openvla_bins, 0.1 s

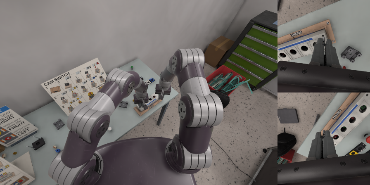R 157 34 866, -1 56 83, -99 -9 5, 7. L 15 94 880, 0 56 83, -99 10 -7, 8. Base. Camera 891, 0 -57 -82

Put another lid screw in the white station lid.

128 128 128 128 128 128 0 129 129 129 128 128 128 1 128 128 128
